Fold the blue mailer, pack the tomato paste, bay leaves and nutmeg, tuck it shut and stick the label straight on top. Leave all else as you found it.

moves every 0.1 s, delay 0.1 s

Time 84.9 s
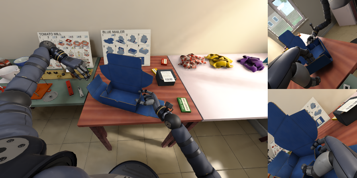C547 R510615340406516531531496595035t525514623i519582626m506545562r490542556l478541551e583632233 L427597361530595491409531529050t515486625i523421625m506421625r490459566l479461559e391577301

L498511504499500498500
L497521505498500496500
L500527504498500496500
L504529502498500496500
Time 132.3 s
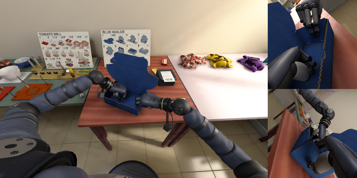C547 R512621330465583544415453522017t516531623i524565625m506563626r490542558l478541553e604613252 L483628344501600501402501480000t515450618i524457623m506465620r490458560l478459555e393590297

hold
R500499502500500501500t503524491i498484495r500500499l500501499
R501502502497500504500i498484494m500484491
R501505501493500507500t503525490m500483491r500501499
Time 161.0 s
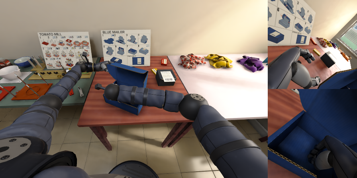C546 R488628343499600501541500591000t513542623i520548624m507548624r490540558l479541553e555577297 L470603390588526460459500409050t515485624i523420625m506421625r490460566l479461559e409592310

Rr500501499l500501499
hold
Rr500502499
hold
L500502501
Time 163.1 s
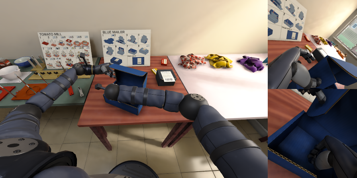C546 R488628343500600501541500591000t513542623i520548624m507548624r490543556l478542551e556577297 L478596371588526459458500409055t515490625i523420625m506421625r490460566l479461559e394592296

L511502505
Lt501497500
Lt501497500
Lt500496500
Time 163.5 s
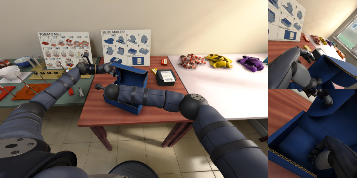C546 R488628343500600501541500591000t513542623i520548624m507548624r490543556l478542551e556577297 L481595372588526459458500409054t516490625i523420625m506421625r490460566l479461559e396592298

L502502503500500500500t499500500i500505500m500504500
L503500502
L503500501i500505500m500504500
Li500505500m500504500
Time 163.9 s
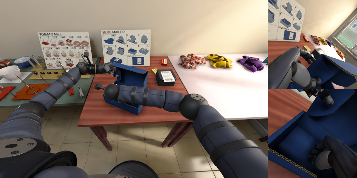C546 R488628343500600501541500591000t513542623i520548624m507548624r490543556l478542551e556577297 L482595372587526459458500409050t515489625i523425625m506424625r490460566l479461559e396592299

Li500505500m500504500
L501502503i500505500m500504500
Li500505500m500504500
Li500505500m500504501
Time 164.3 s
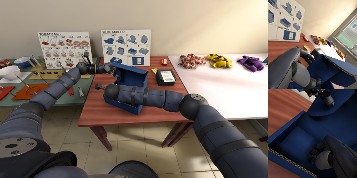C546 R488628343500600501541500591000t513542623i520548624m507548624r490543556l478542551e556577297 L482595372588526459458500409045t514490625i523430625m506429625r490460566l479461559e396592298

Li500505500m500504501
Li500505500m500505500
Li500505500m500506500
Li500505500m500506500
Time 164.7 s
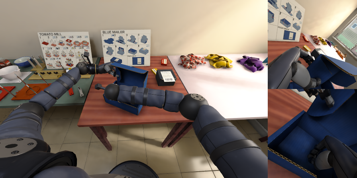C546 R488628343500600501541500591000t513542623i520548624m507548624r490543556l478542551e556577297 L482595372588526459458500409039t514490625i523437625m506434626r490460566l479461559e396592298

Li500505500m500505500
Li500505500m500506500
Li500505500m500506500
Li500506500m500506500
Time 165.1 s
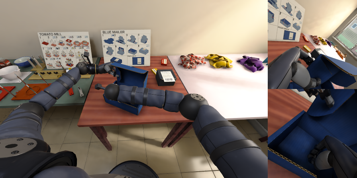C546 R488628343500600501541500591000t513542623i520548624m507548624r490543556l478542551e556577297 L482595372588526459458500409032t514490625i523443626m506442626r490460566l479461559e396592298

Li500506500m500506500
Lt501494500i500501499m500501499
Lt501488499i499502498m500502498r500500499l500500499
Lt501488499r500500498l500500498
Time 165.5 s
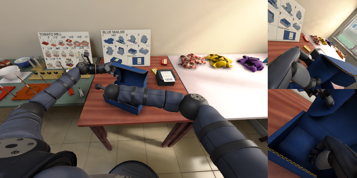C546 R488628343500600501541500591000t513542623i520548624m507548624r490543556l478542551e556577297 L482595372588526459458500409025t514488625i523448625m506447625r490460566l479461559e396592298

Lt501489499i500504499m500504499
Lt501491499i499506499m500504499r500500498l501499498
Lt500490499i499507499m499505499
Lt500489498i498508498m499506498r499499498l500499498
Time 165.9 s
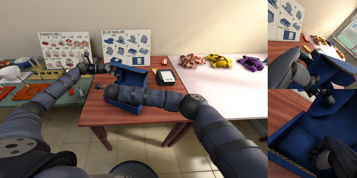C546 R488628343499600501541500591000t513542623i520548624m507548624r490543556l478542551e556577297 L482595372588526459458500409015t515480624i523450625m506450624r490460563l479460557e396592298

L500502503t500489498i499508498m499506498
Lt501488498i498508497m500507498r500499498
Lt501489498i498507497m500507498
Lt501488498i498506497m499507498l501500499
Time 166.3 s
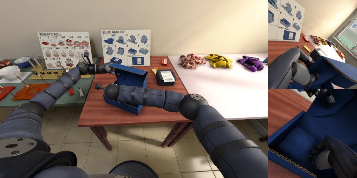C546 R488628343499600501541500591000t513542623i520548624m507548624r490543556l478542551e555577297 L482594372588526459458500409004t515474624i522455624m506455623r490459561l478460556e396592298

Lt501485497i498506497r500500499
Lt501483496i498506497m499507496
Lt502482496i498507497r500500499l500500499
Lt502482495m501508495
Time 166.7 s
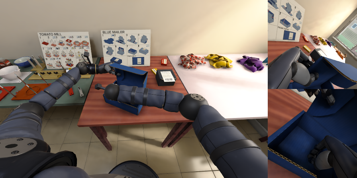C546 R488628343499600501541500591000t513542623i520548624m507548624r490543556l478542551e555577297 L482594372588526459458500409003t514474624i522455624m504455624r490459560l479460555e396592298

Lt502481494i497509496m501509494r500499499l500500499
R500502503500500500500
Lt501479494m499510494r499499498l500499499
R500502502500500500500 Lt501477493i496509496m499510494
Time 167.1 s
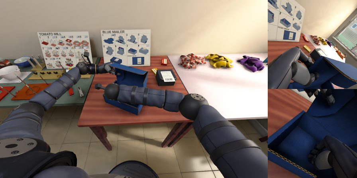C547 R487628342499600500541500591000t514542623i520548625m507549624r490543556l478542551e555576296 L482594371588526459458500409003t515473624i523456624m505456624r490458559l479460554e396592298

hold
Lt501475492i496510495m499511493l500500499
R500500500
Rt505527486 Lt501473490i495511494m498512492r500500499
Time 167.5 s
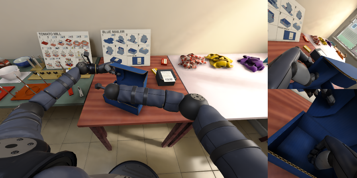C547 R487628342499600500541500591000t514542623i520548625m507549624r490543556l478542551e556577296 L482594371588526459458500409002t515473624i522455624m506456624r490458558l478459553e396592298

Ri499488494m497489493 Lt501473490i497513493l501500499
Rt506526486i500488494 Lt502472490m498513491r500499499
Rt505523488i502490495m496492495 Lt501482495i497508496m499508495r500500499
Rt503503497i503505501m498508501r500498502l501499502 Lt500497499i499501499m500501499r500500501l500500501
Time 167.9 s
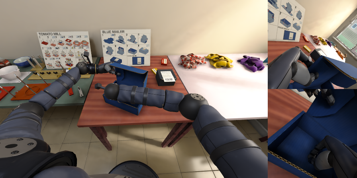C547 R487628342499600500541500591000t515542623i523548624m508549624r490543556l478542551e555576296 L482594371588526459458500409002t515473624i523456624m506456624r490457557l479459552e396592297

Rt500470502i503533505m500533504r500498506l501499503 Lt500501500i500499500m500499500r500500501
Rt501458504i502543503m502545504l500498505 Lt500503500i501498500m500498500
Rt500458502i501538501m501531501r500499504l500499503 Lt500503500i500497500m500497500
Ri498529496m501521498r500500502 Lt500505499i500492500m500491500r500501501l500501501
